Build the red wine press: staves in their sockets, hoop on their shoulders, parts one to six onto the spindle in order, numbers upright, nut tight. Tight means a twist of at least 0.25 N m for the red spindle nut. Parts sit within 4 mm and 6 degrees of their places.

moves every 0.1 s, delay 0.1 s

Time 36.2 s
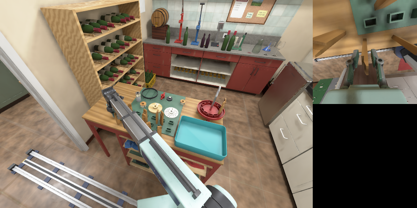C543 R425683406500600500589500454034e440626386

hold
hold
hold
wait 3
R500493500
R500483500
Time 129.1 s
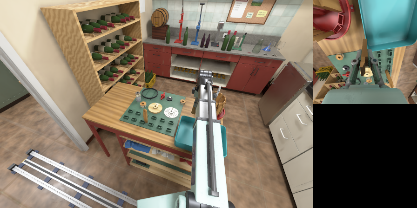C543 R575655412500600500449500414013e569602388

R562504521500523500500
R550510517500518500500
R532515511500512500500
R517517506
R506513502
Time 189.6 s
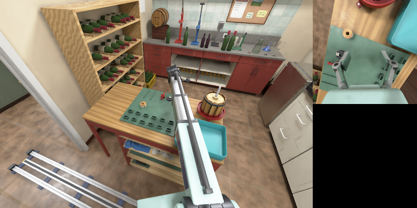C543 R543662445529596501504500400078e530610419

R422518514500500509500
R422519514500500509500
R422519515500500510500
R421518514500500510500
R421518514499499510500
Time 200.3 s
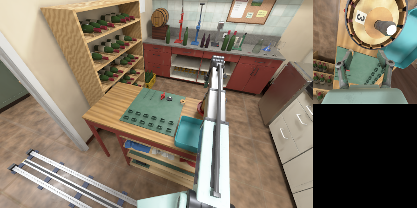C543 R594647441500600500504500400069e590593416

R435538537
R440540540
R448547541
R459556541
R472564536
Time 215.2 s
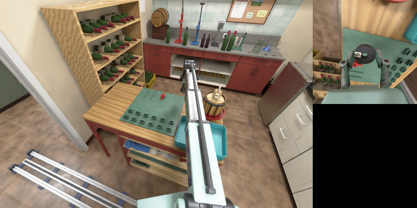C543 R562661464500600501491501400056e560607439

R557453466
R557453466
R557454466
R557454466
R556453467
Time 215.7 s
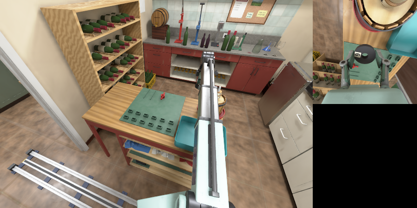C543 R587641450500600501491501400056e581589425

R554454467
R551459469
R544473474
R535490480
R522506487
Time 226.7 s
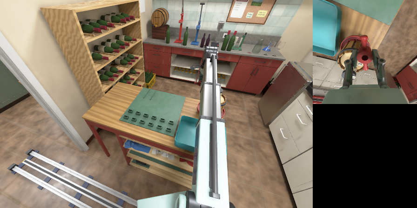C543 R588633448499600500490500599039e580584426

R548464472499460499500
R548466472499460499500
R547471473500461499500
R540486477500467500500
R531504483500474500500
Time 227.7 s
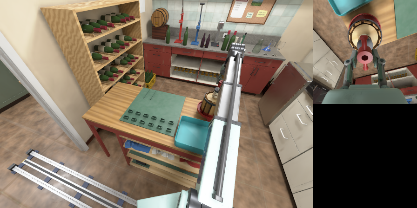C543 R615625433500600500423500564039e606575411

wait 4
R499503500
R499507500
R499511500
R500512500
R500510500
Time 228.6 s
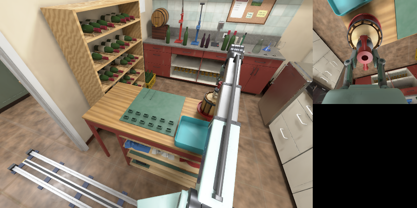C543 R615627433500600500423500564039e605577411

R500507500
hold
R499503500500502500500
R499503500500511500500
R499503500500523500500
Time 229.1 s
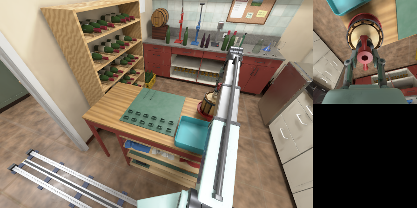C543 R615629433500600500424500564039e605579411

R499503500500541500500
R499503500500556500500
R499503500500566500500
R499503500500569500500
R499503500500570500500
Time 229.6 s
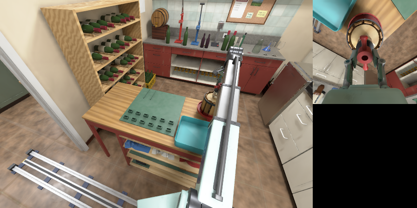C543 R615629433500600500472500596039e605579411

R499503500500570500500
R499503500500570500500
R499503500500570500500
R499503500501571500500
R499503500501571500500
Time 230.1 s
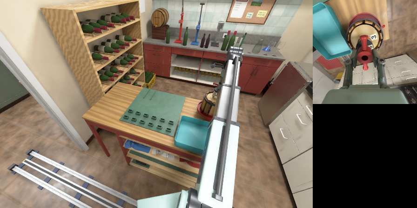C543 R615630433500600500567500574039e605579411

R499503500501571500500
R499503500501570500500
R499503500500570500500
R499503500500570500500
R499503500500571500500
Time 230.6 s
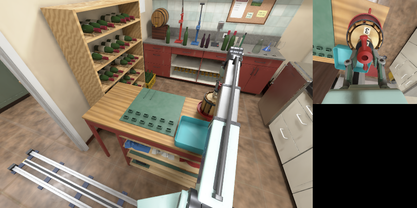C543 R615630433500600500598500482039e606580411

R499503500500571500500
R499503500500571500500
R499503500500570500500
R499503500500570500500
R499503500500570500500
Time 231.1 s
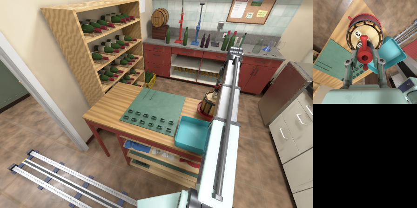C543 R615630433500600500536500407039e605580411

R499503500500571500500
R499503500500571500500
R499503500501571500500
R499502500501570500500
R499502500501570500500
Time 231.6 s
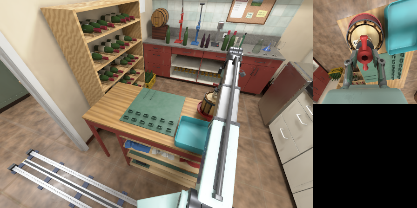C543 R615630433500600500447500415039e605580411

R499502500501568500500
R499502500500559500500
R499502500500546500500
R499502500500528499500
R499502500500514499500
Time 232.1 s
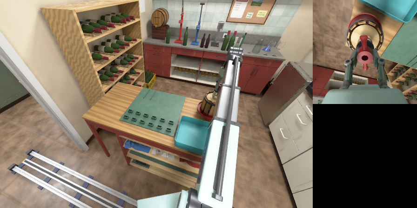C543 R615630433500600500400500499039e606580411

hold
hold
hold
R499503500500500499513
hold
hold
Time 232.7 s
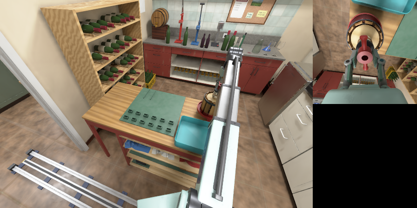C543 R615630433500600500401500511039e605580411

hold
hold
hold
R500498500
R500492500
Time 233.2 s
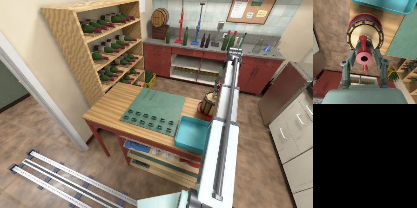C543 R615631433501600500401501511053e605581411

R499485500
R496479500
R489477501500500501460
R476482503500500500460
R465491505500500500460
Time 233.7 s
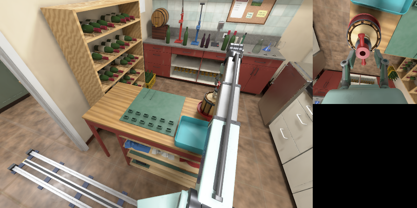C543 R613624433500600500401500511047e604575411

R463503506500500500463
R470513507
R487520509
R502523512
R517518515
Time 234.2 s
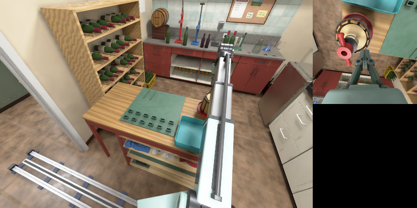C543 R601627436501600500401501511000e593576413

R526511517
R532505517
R534501514
R535500507
R536500498
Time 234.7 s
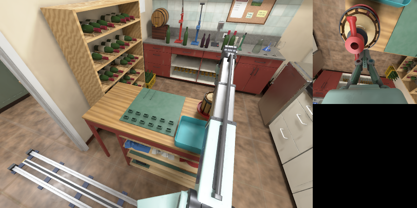C543 R611631442500600500401500511000e602580420

R534501487
R529501477
R519501469
R509500465
R498500464
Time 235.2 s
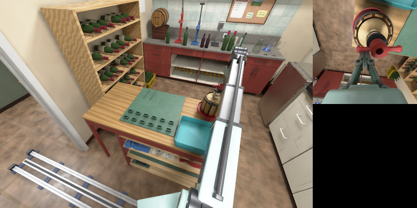C543 R624631435500600500401500511000e614580415

R487500466
R477501472
R470501480
R465501492
R463500502
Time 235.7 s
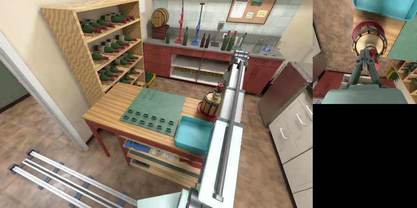C543 R617631423500600500401500511000e608581402

R466501514
R471501523
R481501530
R490501535
R502501536
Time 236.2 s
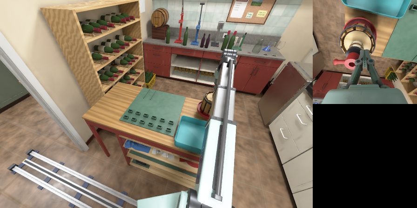C543 R605632430500600500401500511000e597581407

R513500534
R523500528
R530500520
R535501509
R536501499
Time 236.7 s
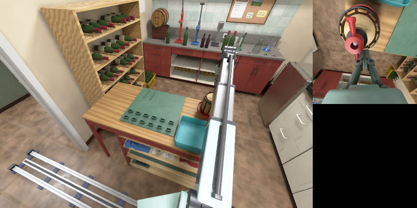C543 R612632442500600500401500511000e602581420

R534501486
R529501477
R519501469
R509500465
R498500464
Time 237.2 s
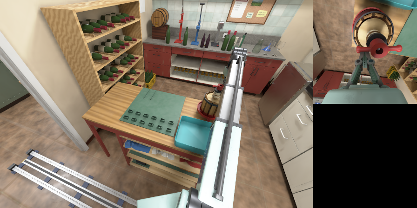C543 R624632437500600500401500511000e613581415

R488500466
R477500472
R470501480
R465501491
R464501501
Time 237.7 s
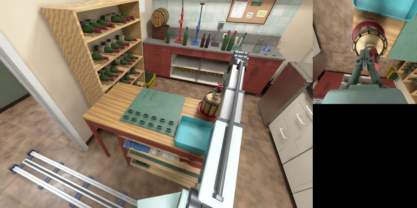C543 R617632423500600500401500511000e608582402

R466500513
R471500523
R481501530
R490501535
R502501536
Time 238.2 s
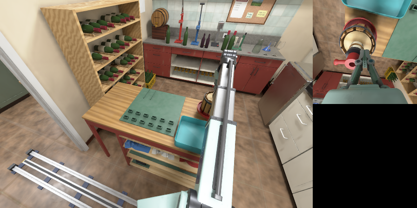C543 R605633430501600500401501511000e597582407

R512500535
R523501528
R530501520
R535501509
R536501499
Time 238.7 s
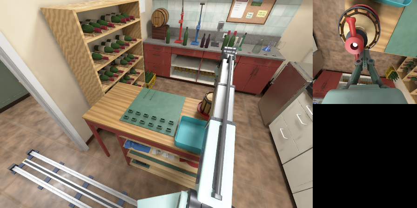C543 R612633442500600500401500511000e602582419

R534501487
R529500477
R520500469
R510500465
R498501464
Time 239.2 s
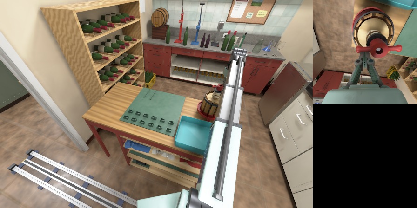C543 R624633435500600500401500511000e614582415

R487501466
R477501472
R470500480
R466500491
R464500501
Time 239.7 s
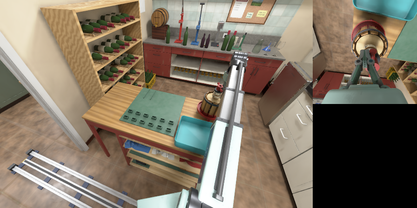C543 R617633423500600500401500511000e608583402

R466501513
R471501523
R480501530
R489500534
R500500534
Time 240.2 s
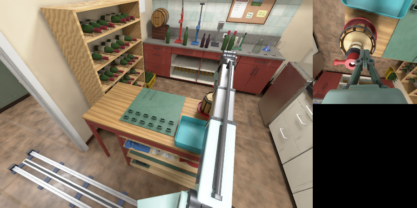C543 R605634430500600500401500511000e597583406

R508500531
R513501525
R514501518
R514501512
R512500508
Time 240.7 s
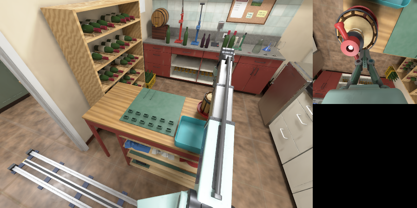C543 R608634441500600500401500511000e599583418

R508500504
hold
hold
hold
R506500501
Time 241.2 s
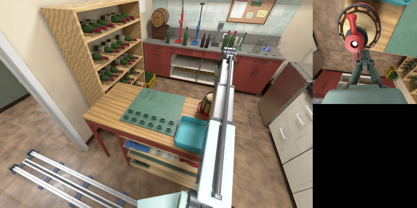C543 R611634443500600500401500511000e602583420

R511500502
R517500501
R519501500
R518501497
R517500496
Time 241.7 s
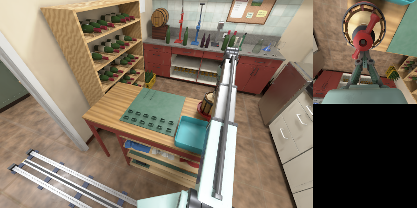C543 R617634443500600500401500511000e606583421

R514500494
R511500494
R509500494
hold
hold
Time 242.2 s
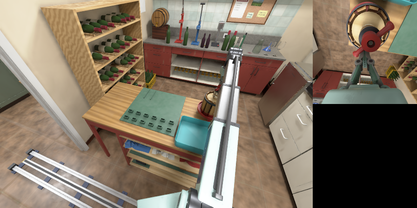C543 R620634441500600500401499511000e611583419

hold
R500500500
R495497503
R494487504
R495474502499500499540
R500460498500500500540
